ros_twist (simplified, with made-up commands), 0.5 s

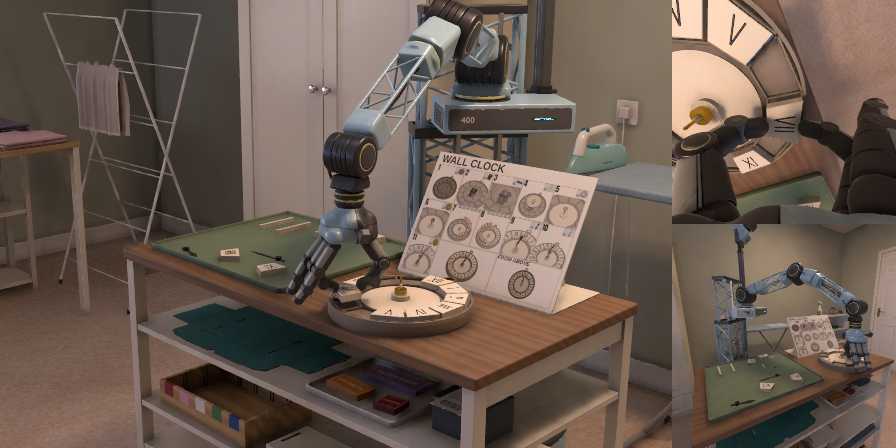R 834 -431 62, -1 -2 -100, 20 -98 2, 36, tips 0 -31 158, 30 109 170, 0 28 160, -30 106 170. Base. Camera 2711 -592 708, -96 7 -26, 7 100 0

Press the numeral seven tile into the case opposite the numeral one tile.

twist: {linear: {x: -0.001, y: -0.002, z: -0.024}, angular: {x: 0.00, y: 0.00, z: 0.00}}
gripper: {position: 0.021}
thumb: {thumb_x: 0.000, thumb_y: 0.000, thumb_z: 0.000}
index: {index_x: 0.000, index_y: 0.002, index_z: 0.000}
middle: {middle_x: 0.000, middle_y: 0.003, middle_z: 0.002}
ring: {ring_x: 0.000, ring_y: 0.004, ring_z: -0.004}
cmd_vel: {linear: {x: 0.000, y: 0.000}, angular: {z: 0.000}}
